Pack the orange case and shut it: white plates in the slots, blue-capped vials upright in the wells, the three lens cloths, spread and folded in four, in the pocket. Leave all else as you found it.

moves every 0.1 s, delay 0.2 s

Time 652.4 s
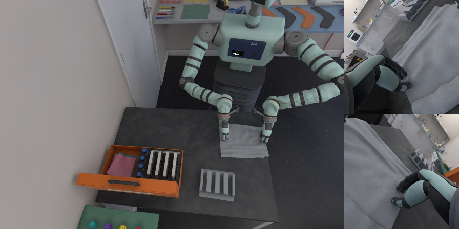C554 R551754389500600497493497400017t512523605i518552605m504554605e502721466 L602754383500600498516502599013t513475605i517450606m503450606e672674404

Rt501505500i500494500m500495500 Lt500493499i500507499m500506499
Rt500506500i500494500m500494500 Lt500493499i500508498m500506499
R500502501t500506500i500494499m500494500 Lt500493499m500506499
Rt500506500i500493499m500494500 Lt500497500m500505500
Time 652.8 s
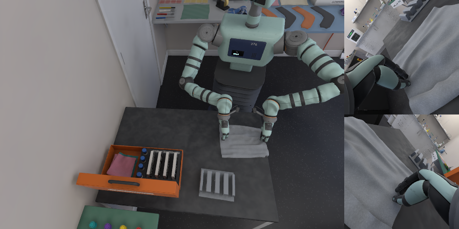C554 R551754388500600497493497400008t512527605i518546606m504550606e502721466 L602754382500600498515502599001t513470605i517457606m503456605e672674404

R499502501t501507499i500494498m500494499 L500501501t500494498i500503499m501502499
Rt501502499m500493499 Lt501486495i499509496m501504497
Ri500498499m500493499 Lt502478491i498514494m501507496
Rt501509498i499496499m500498499 Lt502476490i498515493
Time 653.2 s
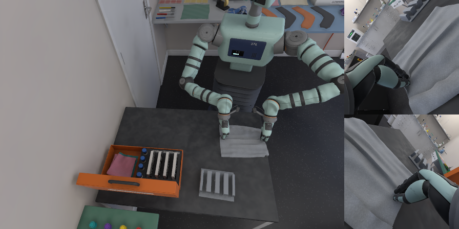C554 R552753388500600497493497400000t512529605i518540605m503544606e502721466 L602754382500600498515502599000t513469605i518458605m503458606e672674404

Rt502517495i499492497m501497497 L500500500
Rt503525491i498488494m501495496 Lm501507496
Rt504526490i497486493m501493496 Li497515493
hold
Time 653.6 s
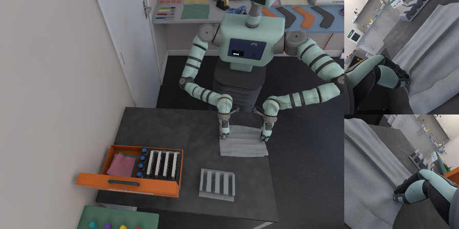C554 R552754388500600497493497400000t512530605i519540605m504544606e502721466 L602754382500600498515502599000t513468605i519458606m504459605e672674404

L500501501
hold
R499503501
Rm500491495
L500500500
hold
R499502500 L500501501
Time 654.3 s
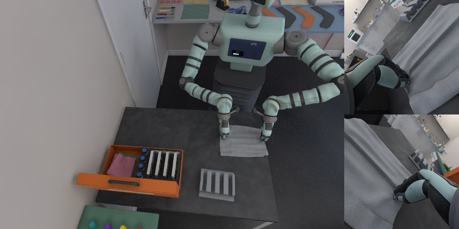C554 R552754389500600497493497400000t512531605i519540605m505544606e502721467 L602754382500600498516502599000t513468605i518458606m505460605e672674404

hold
hold
hold
R499502501
R499503501i498491495m499491496 L500500501
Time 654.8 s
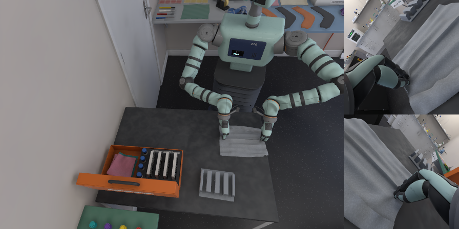C554 R552754388500600497493497400000t511534605i518536603m504544606e502721466 L602754383500600498515502599000t513468605i518458606m505460605e672674404

hold
hold
L499501500
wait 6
R498496501 L500495501
R498489501 L500488501
R498480500 L499479501499499500500
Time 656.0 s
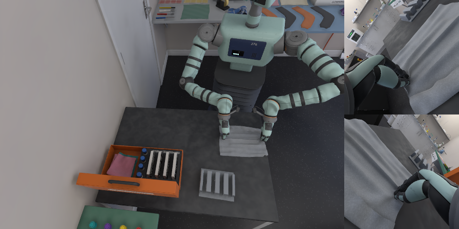C554 R552754388500600497493497400000t511534605i517536603m504544606e502721466 L602753382500600498515502599000t513468605i518458606m505460605e672674404

R499473501501501500500 L500472501
R500470501 L500470501
R500470499 L499470499
R498471497501500500500 L499471497501500500500
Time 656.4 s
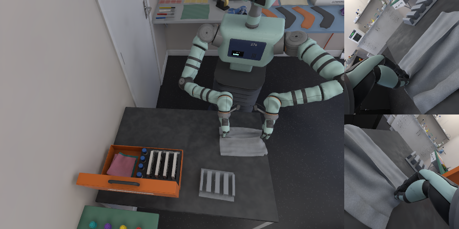C554 R551746388500600498492498400000t511534604i517536603m504544606e502719465 L602746382500600497515503599000t512467605i518458606m505461604e673670405

R498471495 L498471495e501480502
R498472493501499500500 L498471494501501500500e502480503
R498472492 L498472492501502499500
R498472491 L498473491
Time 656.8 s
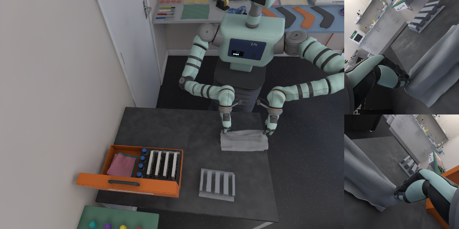C554 R551732386500600499492499400000t511534604i517536603m504544606e502713459 L602732380499600498515502599000t512467605i518458606m505461604e675659406

R497474489 L497474489500501500500
R497477485500499500500 L496477484500501500500
R496482480 L496482480
R495488476 L495487477500501500500
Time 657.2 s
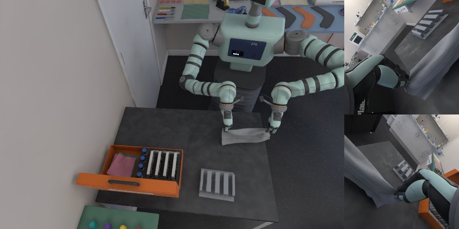C554 R550722382500600500493500400000t511534604i517536603m504544606e503707455 L601722376500600499517501599000t512467605i518458606m505461604e676655407

R495493475500500500500 L495492474
R495495474 L495495474
R495495474499499500500 L496496474
R494495474 L495496474
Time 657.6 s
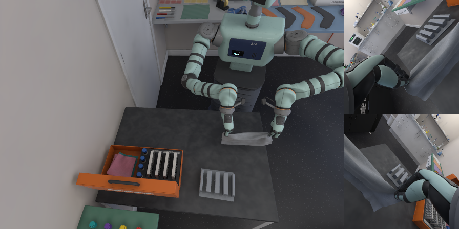C554 R547717370500600501494501400000t511534604i517536603m504544606e508699448 L599716364500600500518500598000t512467605i518458606m505461604e673654406

R494496474 L495495474
R495497477 L495495477
R496497481 L496496480
R496497486 L497497485
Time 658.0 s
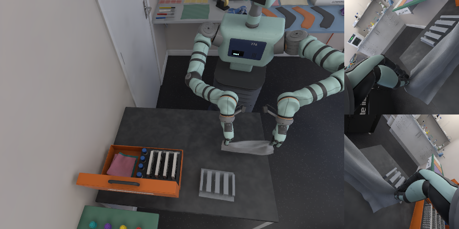C554 R545716359500600501495501400000t511534604i517536603m504544606e512693444 L597715353500600500518500598000t512467605i518458606m505461604e669655405

R497497491 L498497491
R498498496499499500500 L499497496
hold
R499498502
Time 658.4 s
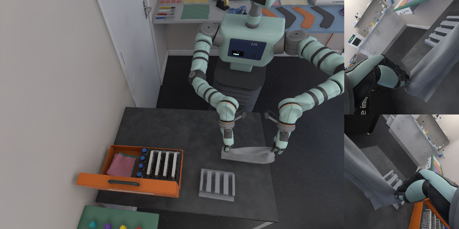C554 R544715352500600501495501400000t511534604i517536603m504544606e516688442 L595715346500600500518500598000t512467605i518458606m505461604e665656403

hold
hold
hold
hold
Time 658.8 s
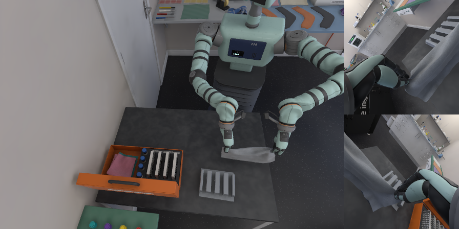C554 R544715351500600500496500400000t511534604i517536603m504544606e516688441 L595714345500600500518500598000t512467605i518458606m505461604e665657403

hold
hold
hold
hold
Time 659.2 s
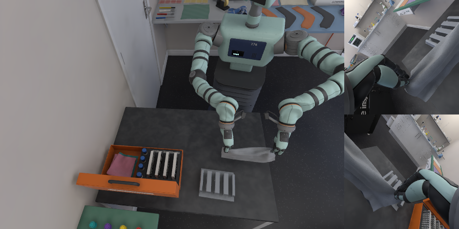C554 R544715351500600500496500400000t511534604i517536603m504544606e516688441 L595714345500600500518500598000t512467605i518458606m505461604e665657403

hold
R500499502 L499499502
R500503502 L499503502e497501499
R500507503 L499508503e495502498
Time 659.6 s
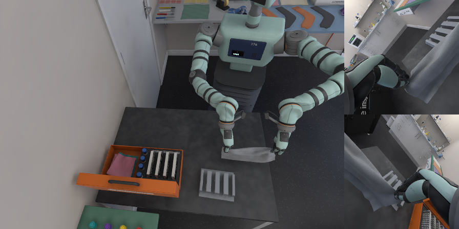C554 R544715351500600500496500400000t511534604i517536603m504544606e516688441 L595714345500600500518500598000t512467605i518458606m505461604e665657403

R500512504 L499514504
R501515506 L499517505
R501515510 L500517510
R501514515 L501515515
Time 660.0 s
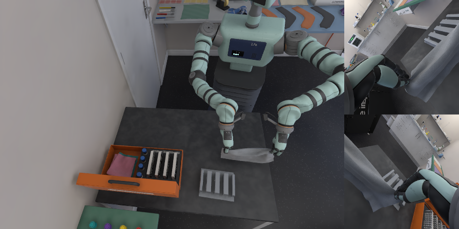C554 R544720352500600500496500400000t511534604i517536603m504544606e516692443 L595720346500600500518500598000t512467605i518458606m505461604e665658403

R502511519 L501511518
R502508521 L501509521
R501507522e487513510 L502508522
R502507522499500499500 L502507521499500500500
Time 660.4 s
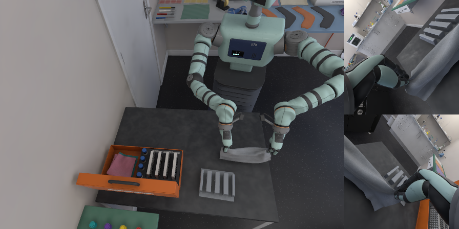C554 R545726358500600500495500400000t511534604i517536603m504544606e512699447 L596726352500600499518501598000t512467605i518458606m505461604e667661403

R502508522498500499500 L501507521498500500500
R502508522497500500500 L501508522497500501500
R502508521497500500500 L502509522497500501500
R502509520497500500500 L502509521497500500500
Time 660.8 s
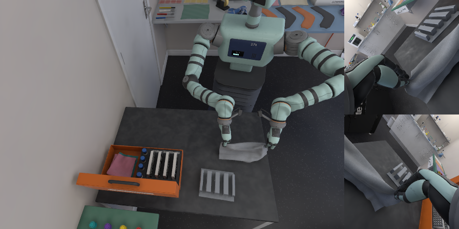C554 R546729366500600498495498400000t511534604i517536603m504544606e507705451 L596730360500600497518503598000t512467605i518458606m505461604e669662404

R502510520497500500500 L502510520497500500500
R501511520497500500500 L502511520496500501500
R501511520496500500500 L502511520496500501500e500508500
R502511520496500500500 L501511520496500501500
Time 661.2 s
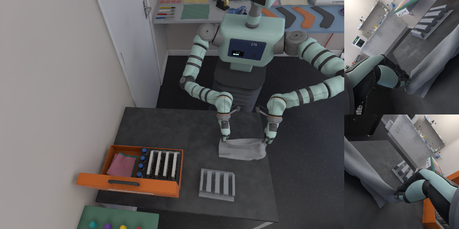C554 R547735376500600491495491400000t511534604i517536603m504544606e502714460 L598735370498600491518509598000t512467605i518458606m505461604e672666404

R502512520496500500500 L501512520496500500500
R502512519496500500500 L502513519496500500500
R502512518496500500500 L502512519496500501500
R502512519496500501500 L502512519496500501500
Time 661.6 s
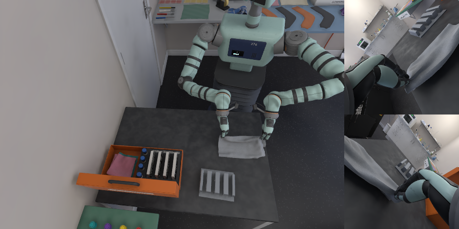C554 R548740384500599485495485401000t511534604i517536603m504544606e499720468 L598741378497599485518515597000t512467605i518458606m505461604e672671404

R502512519497500501500 L502512519497500500500
R502512519497500500500 L502512519497500500500
R501511517497500500500e495507514 L501511517497500500500e495513500
R501509515498500500500e495505511 L501509515497500500500
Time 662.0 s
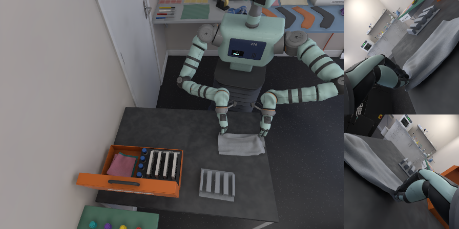C554 R549746392499598479495479402000t511534604i517536603m504544606e498726476 L599747386496598480518520596000t512467605i518458606m505461604e672678405

R501506512499500500500 L501506512
R501504508499500500500 L500504508499500501500
hold
L501499502
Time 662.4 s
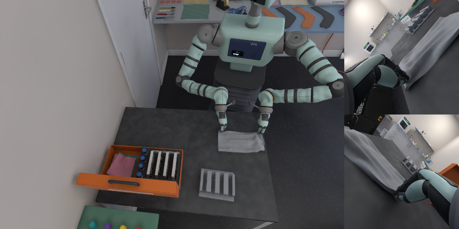C554 R550750397499597477495477403000t511534604i517536603m504544606e497727479 L600750391496597477518524596000t511461603i518462604m505461604e671682405

hold
L500499501
hold
hold
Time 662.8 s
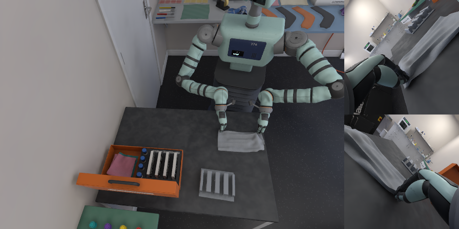C554 R550751397499597476495476403000t511534604i517536603m504544606e497728480 L600751392495597476517524595000t511461603i518462604m505461604e671683405

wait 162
R500493500501500500500 L500493499501500499500
R499487498502500500500 L500487498502500499500
R499481496503500500500 L499480496503500500500
R500476495505500500500 L499476495505500499500
R500473495505500500500 L499474495505500499500e502475499
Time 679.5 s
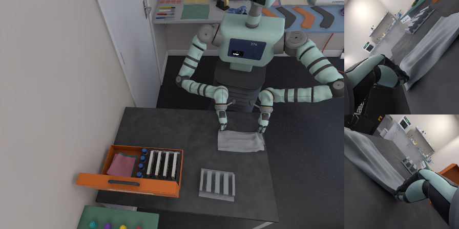C554 R549747397499598478495478402000t511534604i517536603m504544606e497727477 L600748391496598478517522596000t511461603i518462604m505461604e672678405

R499473496505500500500 L499473496505500499500e502475500
R499473498506500500500 L500473498506500499500t502491497i499505498m499502499e503475501
R500473499507500500500 L500473499506500499500t501498499i500501500m498499501e503477502
R500473500507500500500 L499473500507500498500t500502500i501498501m498497501
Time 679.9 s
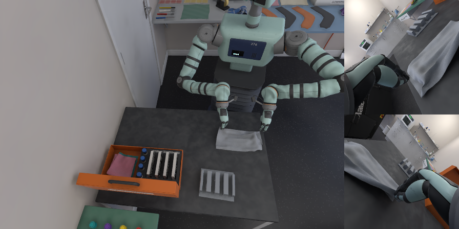C554 R549738395499599485495485401000t511534604i517536603m504544606e499723472 L600738389497599485518515597000t511461603i518462604m505461604e673670405

R500473502507500500500 L500472502507500498500t500503500i501498501
R500473504506500500500 L500473505506500499500m499497501
R501474507504500500500 L500474507505500499500t500500499i500501500m500498501
R501478510503501500500 L501478510m500499501
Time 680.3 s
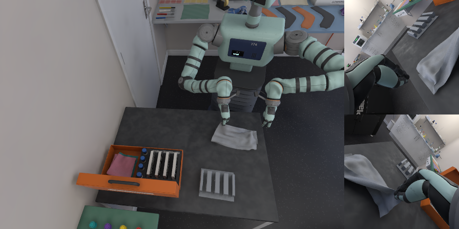C554 R549725395500600497496497400000t511534604i517536603m504544606e502717463 L600726389499600496518504598000t511463603i519458606m503459605e675658406

R501482511 L501482511
R501486509500500500500 L500487510
R500490507 L500491507
L500495504
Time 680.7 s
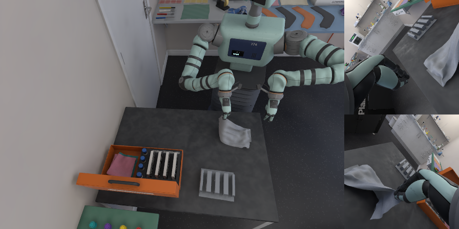C554 R550717399500600500495500400000t510534604i517536603m504544606e502713460 L600717393500600499518501598000t511464602i519459605m503458606e676653408

Lm500501499
hold
hold
R500498502
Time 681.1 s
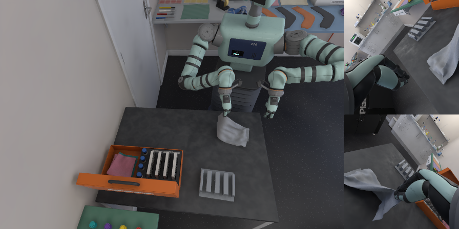C554 R550715400500600500495500400000t510534604i517536603m504544606e501713460 L600716394500600500518500598000t511464602i519459605m503458605e676652408

hold
Lm501501500
hold
hold
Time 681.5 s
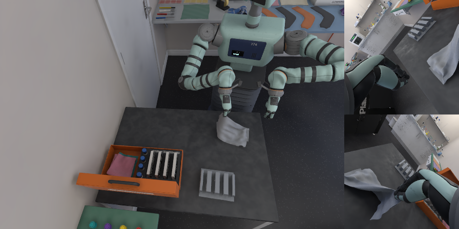C554 R550715400500600500495500400000t510534604i517536603m504544606e501713460 L600716394500600500518500598000t511464602i519459605m502458605e676652408

hold
hold
hold
hold
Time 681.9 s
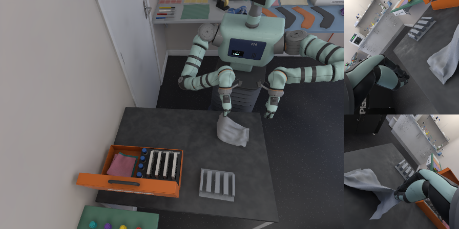C554 R550715400500600500495500400000t510534604i517536603m504544606e501713460 L600716394500600500518500598000t511464602i519459605m503458606e676652408

hold
hold
hold
Lm500502499
hold
Lt501498500
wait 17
Lt500499499
hold
hold
hold
hold
hold
hold
hold
hold
Lt500498500
hold
hold
hold
hold
hold
hold
hold
hold
hold
hold
hold
hold
L498503503498500501500t501500500m500500499
L496508505495500501500t500508501i501493502m500492501
L494513506493500501500t500520501i501481502m500480501
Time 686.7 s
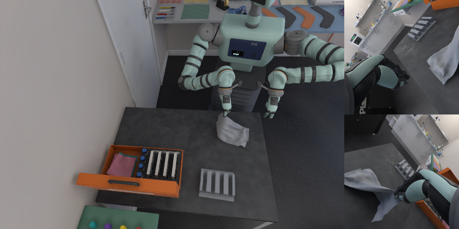C554 R550715400500600500495500400000t510535604i517536603m504545606e501713460 L600716394500600499518501598000t511464603i519459605m503459605e676653408

L492517508491500501500t500526501i501475502m500479501
L491519509490500502500i499479499m500485499
L491520509490500502500t501511500m500490499
L491520509490500502500
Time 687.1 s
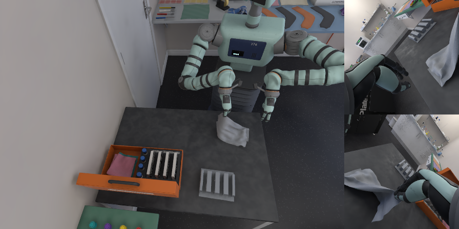C554 R550715400500600500495500400000t510535604i517536603m504545606e501713460 L597723396498599488518512598031t511483604i520440608m503440606e669660404

L491519509490500502500t501501500i499498499
L490519508489500502500
L489519506489500502500t501499500e483540499
L487519505489500502500i499500500e488546503
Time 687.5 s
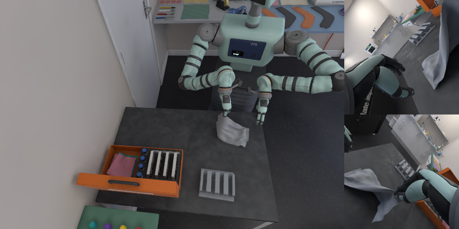C554 R550715400500600500495500400000t510535604i517536603m504545606e501713460 L593732399495596473517528595045t512490604i519432606m503433605e660672401

L487519505489500502500e490547507
L488518505489500502500e491545510
L488518504489500502500e492541511
L489517502491500502500e493532511
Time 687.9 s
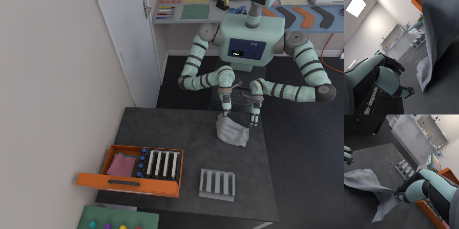C554 R550715400500600500495500400000t510535604i517536603m504545606e501713460 L587741400492590457516543589044t512489604i518432605m503433605e655692404

L491515499493501501500e495522509
L494512493496501501500e498511505
L497508489e501502501
L499503489e502498499
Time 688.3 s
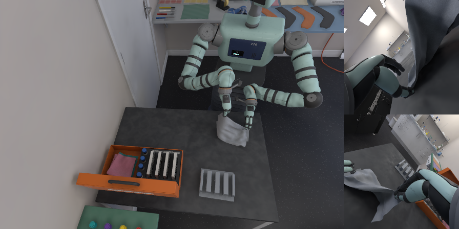C554 R550715400500600500495500400000t510535604i517536603m504545606e501713460 L583749399491584447515554583044t513489604i518432605m503433605e653703408

L500500492e502497499
L500499496
hold
hold
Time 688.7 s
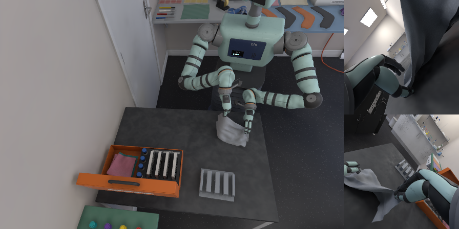C554 R550715400500600500495500400000t510535604i517536603m504545606e501713460 L582750395490584447515554583044t513488604i518432605m503433605e654703408

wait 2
Lt500501501
hold
Lt500502501
Lt500502500
Lt500496500i500504500m501505500
L500500501t500495500i500505500e501504502
Li500505500m500505500e502506503
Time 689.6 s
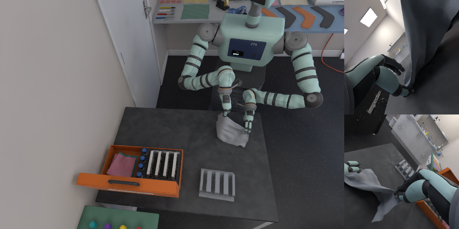C554 R550715400500600500495500400000t510535604i517536603m504545606e501713460 L582750395490584447515554583042t513488605i518433605m503434605e654703408

Lt500495500i500505500m500505500
Lt500495500i500506500m500505500
Lt500494500i500506500m500505500
Lt500494500i500506500m500505500
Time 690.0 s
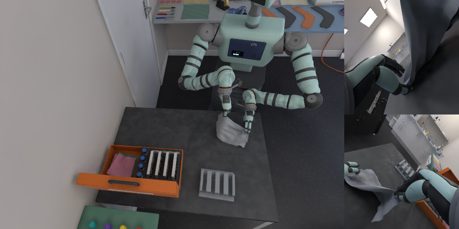C554 R550715400500600500495500400000t510535604i517536603m504545606e501713459 L582750395490584447515554583029t513482605i517440606m504440605e655704408

Lt500494500i500506500m500505500
Lt500494500i500506500m500505500
Lt500494500i500506500m500505500
Lt500494500i500506500m500505500
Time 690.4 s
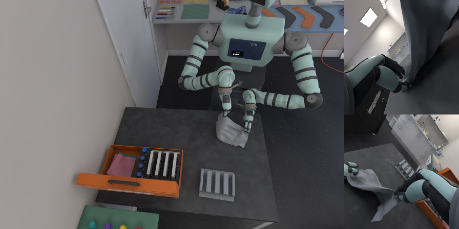C554 R550715400500600500495500400000t510535604i517536603m504545606e501713459 L582750395490584447515554583016t513475605i517447606m504446605e655704408

Lt500494500i500506500m500505500
Lt500493500i500506500m500506500
Lt500493499i500507499m500506499
Lt500493500i500507499m500506500
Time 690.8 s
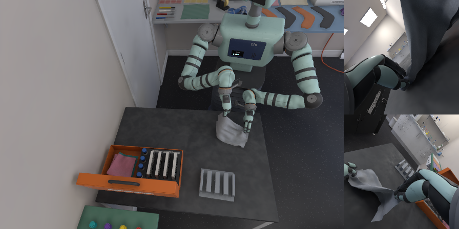C554 R550715400500600500495500400000t510535604i517536603m504545606e501713459 L582750395490584447515554583003t513468605i518454606m504452606e655704408

Lt500492499i500507498m500506500
Lt500496499i500507498m500506500
Lt500491497i499505498m500503498
Lt501480494i499510496m500505496
